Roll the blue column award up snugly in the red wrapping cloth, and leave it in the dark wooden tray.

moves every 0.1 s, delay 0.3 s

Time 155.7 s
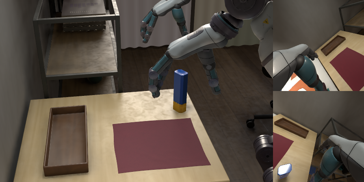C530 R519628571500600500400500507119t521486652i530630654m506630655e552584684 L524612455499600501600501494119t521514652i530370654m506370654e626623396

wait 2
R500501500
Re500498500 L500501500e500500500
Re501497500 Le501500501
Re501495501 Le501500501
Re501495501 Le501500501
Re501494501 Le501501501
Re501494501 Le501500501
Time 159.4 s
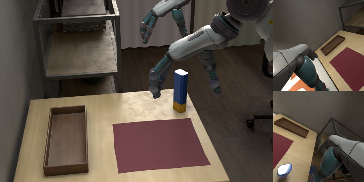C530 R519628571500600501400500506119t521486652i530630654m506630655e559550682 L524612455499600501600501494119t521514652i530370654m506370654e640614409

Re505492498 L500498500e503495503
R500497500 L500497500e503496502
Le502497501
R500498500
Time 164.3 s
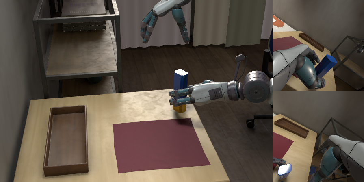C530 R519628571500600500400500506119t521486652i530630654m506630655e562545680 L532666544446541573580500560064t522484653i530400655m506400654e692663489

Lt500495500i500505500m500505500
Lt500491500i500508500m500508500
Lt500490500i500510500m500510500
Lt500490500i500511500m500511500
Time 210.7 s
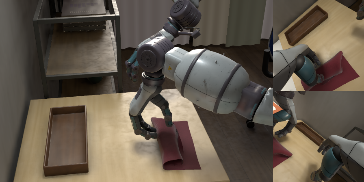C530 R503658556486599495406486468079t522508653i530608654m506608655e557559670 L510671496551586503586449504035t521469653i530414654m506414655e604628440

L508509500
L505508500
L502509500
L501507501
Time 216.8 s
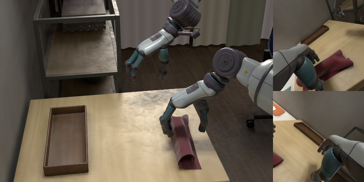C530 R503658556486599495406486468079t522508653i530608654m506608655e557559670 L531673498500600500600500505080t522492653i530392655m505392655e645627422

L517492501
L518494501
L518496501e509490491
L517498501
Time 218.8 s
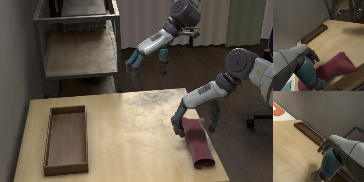C530 R503658556486599495406486468079t522508653i530608654m506608655e557559670 L539675497500600500600500504074t522489653i530395655m505394654e650624419

hold
L500500500
Lt500497500i500503500m500503501
Lt500494500i500506500m500507501
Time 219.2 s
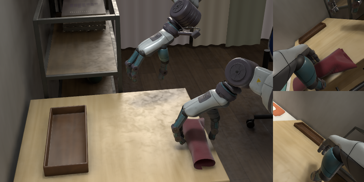C530 R503657556486599495406486468079t522508653i530608654m506608655e557559670 L539678497500600501600500504074t522489653i530395655m505394654e652625420

Lt500490500i500509500m500510500
Lt500489500i500510500m500511500
Lt500490500i500511500m500511500
Lt500491500i500511500m500506500
Lt500492500i500506500m500505500
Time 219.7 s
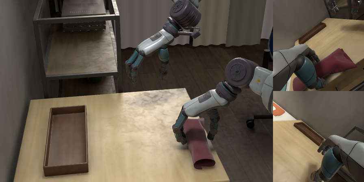C530 R503658556486599495406486468079t522508653i530608654m506608655e557559670 L539678498500600501600500504059t522482653i530402655m505403655e652625420

Lt500497499i500504499m500503499
Lt501486497i500511497m501507498
Lt501477495i500517496m501510497
Lt502473494i500519496m500511497
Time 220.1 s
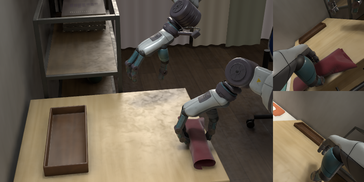C530 R503658556486599495406486468079t522508653i530608654m506608655e557559670 L539678498500600501600500504048t522478654i530409655m505410655e652625420

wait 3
L497490499
L493478499
L488466499
L485462500500500499500
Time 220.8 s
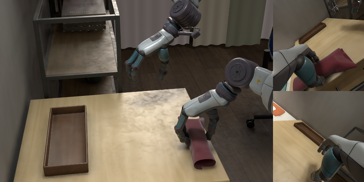C530 R503658556486599495406486468079t522508653i530608654m506608655e557559670 L539678497500600501600500504046t522478653i530411655m505411655e651625420

L475463500500499498500e468496501
L465470501500499497500e459502509
L455481503500499496500e454509517
L450490505501499495500e451513524
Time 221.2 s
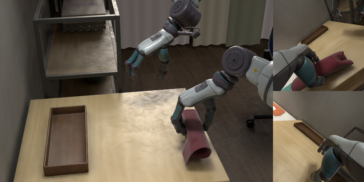C530 R503657556486599495406486468079t522508653i530608654m506608655e557559670 L534665497500600501600500504046t522478653i530411655m505411655e643623419

L446494505501498495500e449512528
L445496505500498495500e449510529
L445497505500498496500e450506530
L446498506500498495500
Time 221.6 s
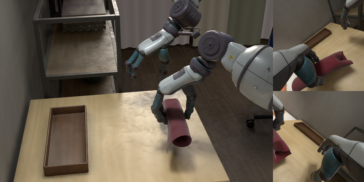C530 R503658556486599495406486469079t522508653i530608654m506608655e557559670 L514658499508600501599492506047t522478653i530411655m505411655e624627428

L445498505500498496500
L445498505500498496500
L446499505500499496500
L445498505501499496500
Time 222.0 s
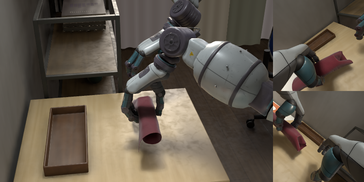C530 R503657556486599495406486468079t522508653i530608654m506608655e557559670 L495657501515599502599485509047t522478653i530411655m505411655e603628441

L445499504500498496500
L446501502500498496500
L447505500500499497500
L449510497500499498500
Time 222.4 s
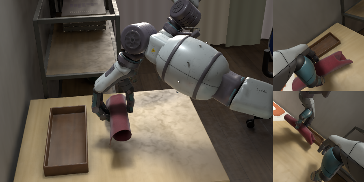C530 R503658556486599495406486469079t522508653i530608654m506608655e557559670 L470657504523597503597477510047t522478653i530411655m505411655e584625455

L458512496500499499500
L470510495
L485506497499500500500
L495502498499500501500
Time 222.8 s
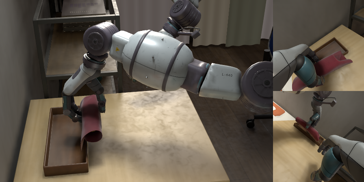C530 R503658556486599495406486469079t522508653i530608654m506608655e557559670 L452659504528596504595472511047t522477653i530410655m505411655e569617469

hold
L501500499
hold
hold
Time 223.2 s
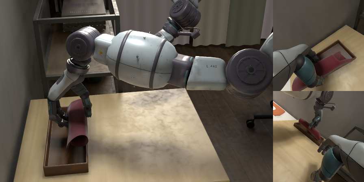C530 R503658556486599495406486468079t522508653i530608654m506608655e557559670 L446661503528596504595472512046t522477653i530410655m505411655e566615472

hold
hold
hold
hold
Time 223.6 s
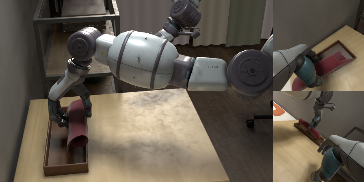C530 R503658556486599495406486468079t522508653i530608654m506608655e557559670 L446662503527596504595472512046t522477653i530410655m505411655e566615472

L500501500
L498508499
L496516498
L493520498
L490520498
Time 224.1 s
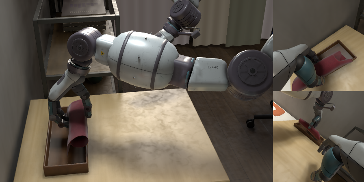C530 R503658556486599495406486469079t522508653i530608654m506608655e557559670 L446663503527596504595472512046t522477653i530410655m505411655e566615472

L488517498499500502500
L488514498499500503500
L490511499499501507500e502503499
L492508499499501510500
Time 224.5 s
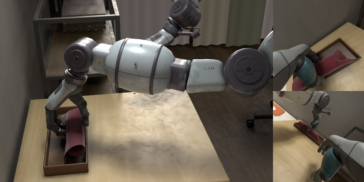C530 R503658556486599495406486469079t522508653i530608654m506608655e557559670 L442671502527596503595473512046t522477653i530410655m505411655e564615476

L496507499498500514500
L499506500498500515500
L501504500498500514500
L501503500499500510500t501474495i499518496m501510497
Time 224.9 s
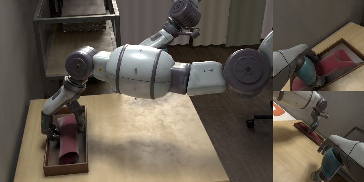C530 R503658556486599495406486468079t522508653i530608654m506608655e557559670 L438676502512599501599488512046t522477653i530411655m505411655e567618475

L501503501500500506500t501480496i499512497m501506498
L502502500t500493499i500502499m500499499
Lt500501500i500494500m500494500
Lt500502500i500494500m500493500
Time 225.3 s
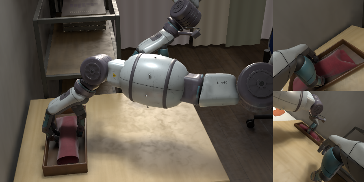C530 R503657556486599495406485468079t522508653i530608654m506608655e557559670 L438676501500600500599500512047t522478653i530411655m506411655e574624470

L500500500t499503500i500494500m500494500
Li500498500
hold
Lt500504500m500496501
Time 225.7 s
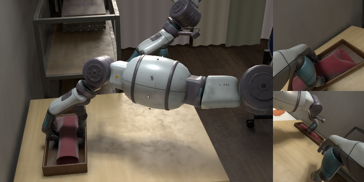C530 R503658556486599495406486469079t522508653i530608654m506608655e557559670 L438677501500600500599500512052t521478653i530404655m506406654e575624470

Lm500495501
L500495500t500507500i500499500m500494501
L500487500t500508500m500493500
L500478500t500508500
L502472499m500499500
L508470496t500503500i500496500m500499500
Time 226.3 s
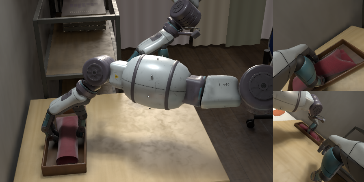C530 R503658556486599495406486468079t522508653i530608654m506608655e557559670 L438674501500600500599500512058t521481653i530404655m506401655e574624469

L518470491t500504500i500493500m500497500
L530473485t500506500i500490500m500493500e519499468
L538476481t500509500i500489500m500491500
L542478479t500510500i500489500m500490500
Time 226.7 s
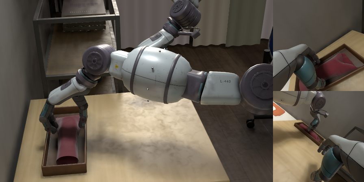C530 R503658556486599495406486468079t522508653i530608654m506608655e557559670 L440664500500600500599500512066t521486653i530401655m506399655e576623464

L544480479t501511500i500490500m500489500
L543479480t501511500i500490500m500489500
L543479480t500511500i500492500m500489500
L543479479t500510499i500490499m500489500
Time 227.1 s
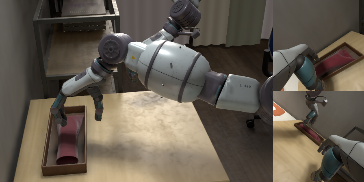C530 R503658556486599495406486468079t522508653i530608654m506608655e557559670 L457654492499600500599501512092t521498653i530385655m506386655e588623449

L543480479t500508499i500491499m500491500
L538482481
L530486485e522488476
L519491490
